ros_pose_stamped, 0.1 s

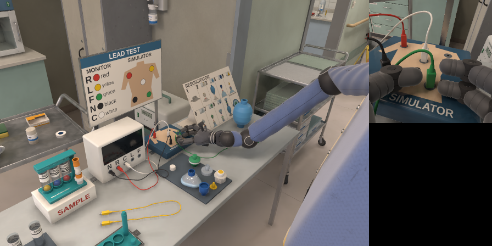R 932 -280 65, 93 26 -25, 28 -96 5, 19, tips 0 -22 159, 15 20 160, -15 20 160. Base. Camera 31 584 862, 61 -61 -50, -69 -72 2
pose: {position: {x: 0.9317, y: -0.2799, z: 0.0652}, orientation: {x: -0.779, y: -0.126, z: -0.611, w: 0.066}}
gripper: {position: 0.0194}
thumb: {thumb_x: 0.0000, thumb_y: -0.0217, thumb_z: 0.1587}
index: {index_x: 0.0152, index_y: 0.0202, index_z: 0.1601}
middle: {middle_x: -0.0152, middle_y: 0.0203, middle_z: 0.1601}
base: {forward: 0.0000, left: 0.0000, turn_left: 0.000}

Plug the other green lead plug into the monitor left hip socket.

pose: {position: {x: 0.9181, y: -0.2838, z: 0.0725}, orientation: {x: -0.788, y: -0.139, z: -0.597, w: 0.056}}
gripper: {position: 0.0198}
thumb: {thumb_x: 0.0000, thumb_y: -0.0217, thumb_z: 0.1588}
index: {index_x: 0.0152, index_y: 0.0208, index_z: 0.1599}
middle: {middle_x: -0.0152, middle_y: 0.0205, middle_z: 0.1604}
base: {forward: 0.0001, left: 0.0000, turn_left: 0.000}
